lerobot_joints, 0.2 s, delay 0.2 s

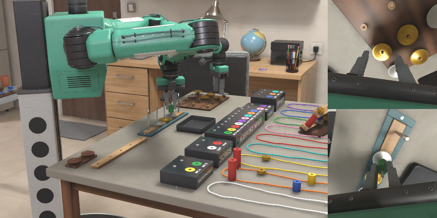R joints 96 12 -108 117 -93 72 14, 391 42 61, 0 0 -100, 100 0 0, 20. L joints 91 42 -103 86 91 -78 54, 648 281 59, 0 0 -100, -19 98 0, 56. Torso joints 583. Base. Camera 156 -1776 569, 11 96 -27, 99 -12 -2
{"right_j1.pos": 95.7, "right_j2.pos": 12.1, "right_j3.pos": -108.3, "right_j4.pos": 116.6, "right_j5.pos": -92.6, "right_j6.pos": 71.5, "right_j7.pos": 14.1, "right_grip.pos": 18, "left_j1.pos": 90.7, "left_j2.pos": 42.3, "left_j3.pos": -103.2, "left_j4.pos": 86.0, "left_j5.pos": 91.3, "left_j6.pos": -78.1, "left_j7.pos": 54.2, "left_grip.pos": 51, "t1.pos": 583.5, "forward.pos": 0.0, "left.pos": 0.0, "turn_left.pos": 0.0}

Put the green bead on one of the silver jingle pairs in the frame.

{"right_j1.pos": 95.0, "right_j2.pos": 11.7, "right_j3.pos": -109.4, "right_j4.pos": 116.1, "right_j5.pos": -93.6, "right_j6.pos": 70.8, "right_j7.pos": 14.1, "right_grip.pos": 31, "left_j1.pos": 90.6, "left_j2.pos": 42.2, "left_j3.pos": -103.2, "left_j4.pos": 86.0, "left_j5.pos": 91.3, "left_j6.pos": -78.0, "left_j7.pos": 54.2, "left_grip.pos": 51, "t1.pos": 584.0, "forward.pos": 0.1, "left.pos": -0.1, "turn_left.pos": 0.0}
